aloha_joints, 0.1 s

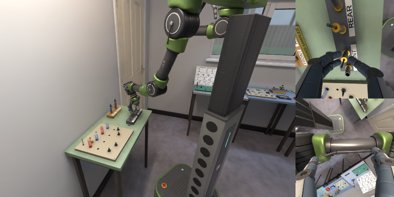R joints 3 81 130 2 110 -1, 250 -232 1642, 0 0 -100, 100 0 0, 126, tips 0 -75 146, 12 74 147, -12 74 147. L joints 0 17 65 11 -110 21, 525 209 904, 15 5 -99, -93 -33 -16, 16, tips 0 17 145, 12 -16 146, -12 -16 146. Torso joints 833. Base. Camera -365 775 1537, 70 -57 -43, -63 -78 2
[0.001, 0.288, 1.130, 0.185, -1.926, 0.359, 0.13, 0.000, 0.017, 0.145, 0.012, -0.016, 0.146, -0.012, -0.016, 0.146, 0.047, 1.409, 2.264, 0.032, 1.913, -0.025, 1.00, 0.000, -0.075, 0.146, 0.012, 0.074, 0.147, -0.012, 0.074, 0.147, 0.833, 0.000, 0.000, 0.000]

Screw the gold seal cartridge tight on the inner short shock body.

[0.035, 0.249, 1.185, 0.436, -1.758, 0.946, 0.13, 0.000, 0.017, 0.145, 0.012, -0.016, 0.146, -0.012, -0.016, 0.146, 0.047, 1.409, 2.265, 0.032, 1.913, -0.025, 1.00, 0.000, -0.075, 0.146, 0.012, 0.074, 0.147, -0.012, 0.074, 0.147, 0.833, 0.000, 0.000, 0.000]
